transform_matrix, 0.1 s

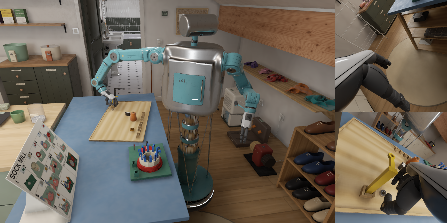R 58 -621 40, -1 1 -100, 10 99 1, 17, tips 17 24 107, 17 69 108, 6 43 75. L 192 365 90, -14 -3 -99, -99 -5 14, 96, tips 15 12 123, 21 -106 124, 4 -106 125. Base. Camera 1375 311 794, -84 -30 -45, -34 94 1
right matrix: -0.995 0.104 -0.011 0.058 0.103 0.995 0.009 -0.621 0.012 0.008 -1.000 0.040; gripper: 0.017; thumb: 0.017 0.024 0.107; index: 0.017 0.069 0.108; middle: 0.006 0.043 0.075
left matrix: 0.050 -0.989 -0.143 0.192 -0.998 -0.046 -0.034 0.365 0.027 0.144 -0.989 0.090; gripper: 0.096; thumb: 0.015 0.012 0.123; index: 0.021 -0.106 0.124; middle: 0.004 -0.106 0.125
base: 0.000 0.000 0.000

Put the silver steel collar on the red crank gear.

right matrix: -0.995 0.100 -0.012 0.057 0.100 0.995 0.001 -0.622 0.012 0.000 -1.000 0.035
left matrix: 0.050 -0.988 -0.143 0.192 -0.998 -0.046 -0.033 0.365 0.026 0.144 -0.989 0.090
